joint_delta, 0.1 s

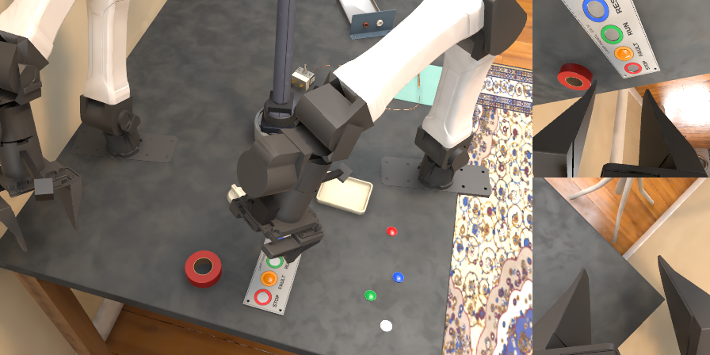R joints -16 -24 132 50 79 117, 341 -305 119, 41 8 -91, 71 -65 26, 75. L joints 48 5 109 41 90 1, 297 36 86, 28 -32 -90, 73 68 -1, 50. Camera 717 66 796, -61 -8 -79, -13 99 0

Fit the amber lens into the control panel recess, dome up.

L500491500519500500500
